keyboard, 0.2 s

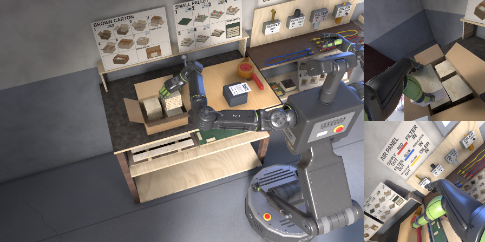R 717 1159 1495, -96 15 24, 26 9 96, 96, tips 15 -12 123, 21 106 124, 4 106 125, -13 107 122, -28 104 102. L -132 1244 1225, -14 97 18, 95 8 31, 84, tips 15 0 125, 21 -101 126, 4 -97 126, -13 -97 122, -28 -100 105. Base. Camera 1481, -4 77 63, 100 6 0

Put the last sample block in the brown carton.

R> d1 L> a40 f7 s13 i1 j1 x14
